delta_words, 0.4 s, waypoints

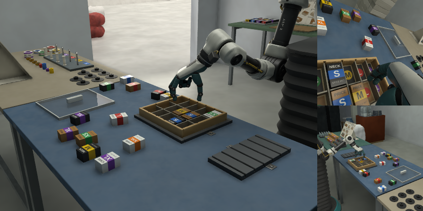R 94 406 1075, 0 100 1, -99 0 16, 71, tips 15 4 124, 24 89 125, 6 90 126, -10 40 66, -22 39 60. Base. Camera 499, -1 38 93, 100 2 0

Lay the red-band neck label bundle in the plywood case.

R right 0 tipaway 0 open 1t500499500i500500500m500501500r500500500l500500500 B469451525
